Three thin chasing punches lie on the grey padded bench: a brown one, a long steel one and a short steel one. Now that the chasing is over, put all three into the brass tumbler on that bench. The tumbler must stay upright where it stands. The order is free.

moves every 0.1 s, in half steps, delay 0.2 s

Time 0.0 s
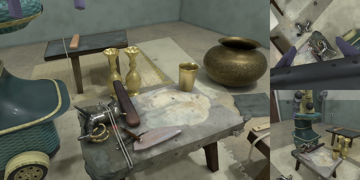C533 R462515335506594467402512514110e418401386

hold
R505512504500498500500
R513530511497492501496
R524554522496486500500
R532572529496482500484
R536582530495480502500
R536582530495480502500
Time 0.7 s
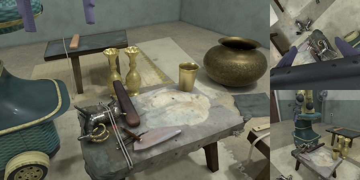C533 R467526339509593465401511505091e429406387

R533582531496480500487
R533584531494476500500
R538588531491472501483
R539590527490472503500
R538592525491470501482
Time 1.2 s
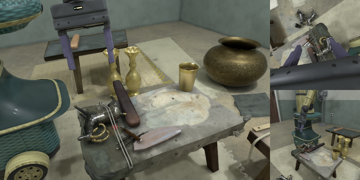C533 R476548347514592463402509485067e456422403

R533594525491468501500
R532592523490466503491
R530586517490466503500e532624552
R525580513491466501500e521618546
R518570509491466501500e513606535
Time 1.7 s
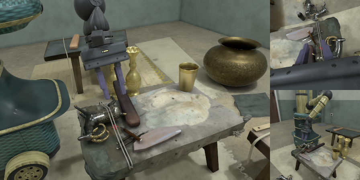C533 R487576354525589461412504453034e478465428

R513558505493472502500e505592525
R510544502496482500500e502566518
R506530502498490499500e500542504
R502514501498496499500
hold
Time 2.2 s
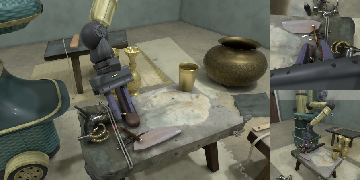C533 R490591355532587463425500434034e480487434

hold
hold
R500516496500500500478
R499534491
R499540491
R501538492502498501500
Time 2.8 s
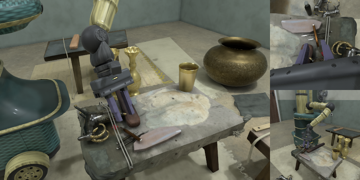C533 R490594354532587462425499434021e480492434

R505532493
R505526493500500500500
R504518495
R502512494
hold
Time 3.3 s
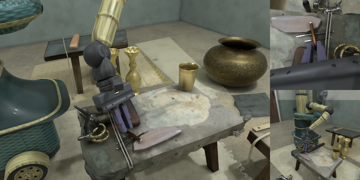C533 R491603352532587463425500434012e481499431

hold
R500500500500500500488
hold
hold
hold
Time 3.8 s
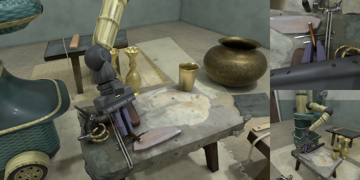C533 R491604352532587463425500434008e481500431

R500498500
R500484500
R500468500
R502454501
R500446500
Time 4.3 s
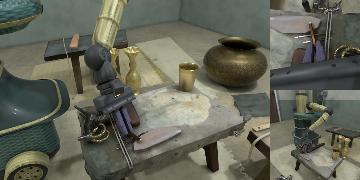C533 R491601352532587463425500434007e481497431

R500450500
R498458499
R498476499
R500492500
hold
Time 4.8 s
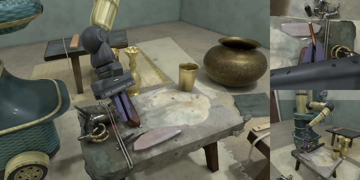C533 R491589352532587463425500434007e481486431

hold
R504490506504504501500
R508480512510508502500
R514474520518512504500
R518474526523516506500
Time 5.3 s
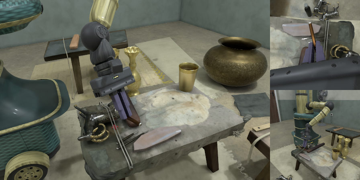C533 R492587353531588464424501435007e481480429

R524472532528518506500
R527472536528518506500
R525476531523514506500
R523482525518510504500e475438412
R521484525516510504500e476452421
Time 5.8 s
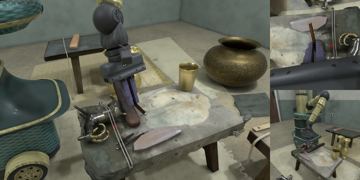C533 R497581360523595479415509448007e478459413

R520484522514510503500e477466434
R524484522514510503500e487480467
R524486526514510503500e500496511
R521486529514510503500
R523486530516510504500
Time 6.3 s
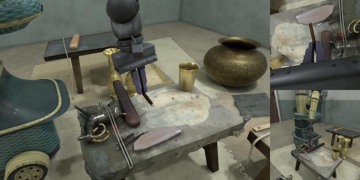C533 R504576367518598492410513459007e472447397

R534482540521514506500
R546478555525518507500
R551476559527518508500
R552476560527520508500
R554478561528520506500
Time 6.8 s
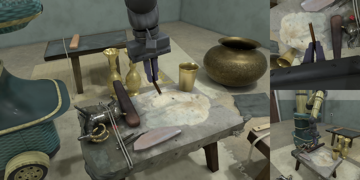C533 R514571379513599509405515474007e475451409

R554482561528520506500
R555482559530520507500
R553484558530520507500
R552486555528520504500
R550488555528520504500
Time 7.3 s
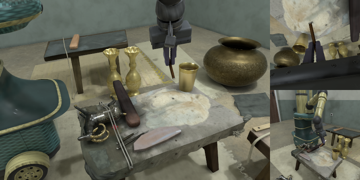C533 R529566396511594533401512497007e478457410

R549490552528520506500
R546494549528518506500
R542496543528518506500
R536498537526518505500
R529502532516512502500
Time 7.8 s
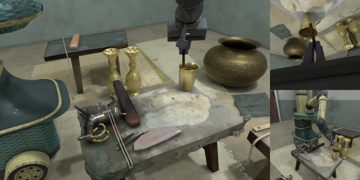C533 R543563410513583555402504517007e480467406

R523504524508506501500
R514502514
hold
hold
hold
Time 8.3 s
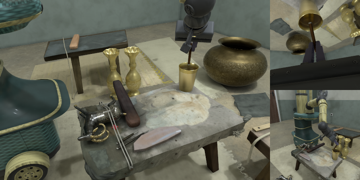C533 R549564417516576562403500525007e482472405

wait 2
R500516504
R502534507e502524494
R502550507499500497500
R502552501
R499552502
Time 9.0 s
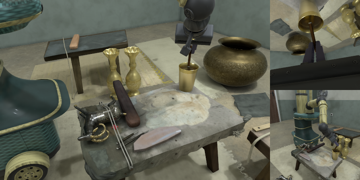C533 R549569418516577562403500525007e482477404

R500546500
R498538499
R498534499
R500530500
R502522501500500500510
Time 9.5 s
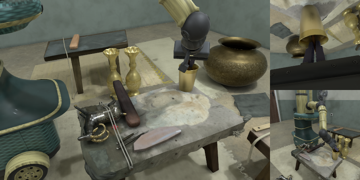C533 R549582418517577562403501525007e483487403

R500512500500500500506
hold
hold
R498498499
R499498502
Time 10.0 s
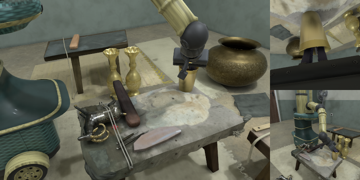C533 R549586417517577562403501525013e483491402

hold
R501500503
hold
R500496500
R499478497
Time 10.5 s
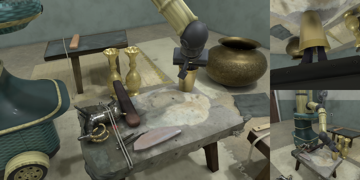C533 R549586418517577562403501525013e483491402

R499458497499502502500
R500446496494502504500
R496448494489504507500
R490460488481508512500
R485476477474510518503
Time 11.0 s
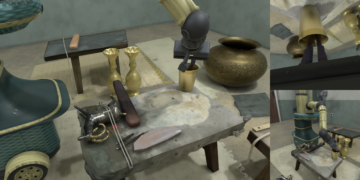C533 R549578417516578560403500526013e483483404

R480486469472512519500
R472490462472512519503
R465494455472512519500
R461498449470512517503e496482528
R455500443470512517500
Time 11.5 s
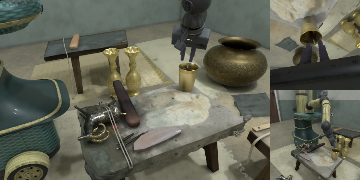C533 R543571409507593537408492537019e481472417

R451502437472510519503
R449506436472510519500
R446508433472512519503
R444510432470512519500
R443514430470512519503
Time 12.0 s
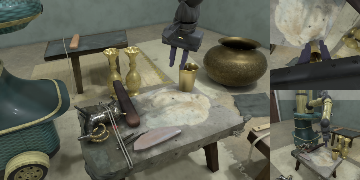C533 R530572393493599511414488550028e481471423

R442516432472512519500
R443518430472512519503
R446520433472512519500e504544508
R447522436472512519500e502548505
R448524438470510519500e501556509
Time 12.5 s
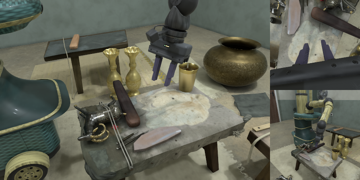C533 R514577374475596486423489563034e481480428

R452526444470510519500
R455528449472512519500
R459528455472512519500
R466530464472512517500
R473528469475510516500
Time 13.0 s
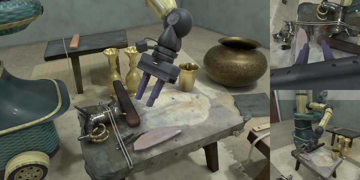C533 R501584358455582465432494573034e481499428

R480530478483506511500
R486528486492502505500
R494516493
hold
hold
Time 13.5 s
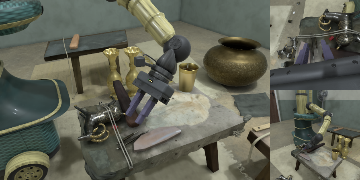C533 R495592352445571456437500578034e480512426

hold
hold
R494516498496500505475
R489532494493502508500
R488538491493502508500
R488536491495500507500
